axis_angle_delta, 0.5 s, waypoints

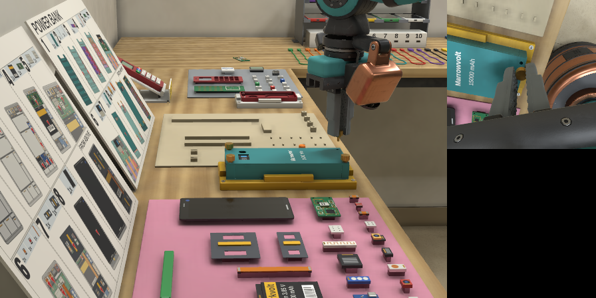R 617 -254 900, 0 0 -100, -77 -64 0, 12. Camera 605 818 1208, 18 -93 -31, -98 -19 1

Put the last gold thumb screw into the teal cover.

position: 0.0 0.1 -1.0; rotation: -0.15 -0.09 0.99 0.4; gripper: 0.0
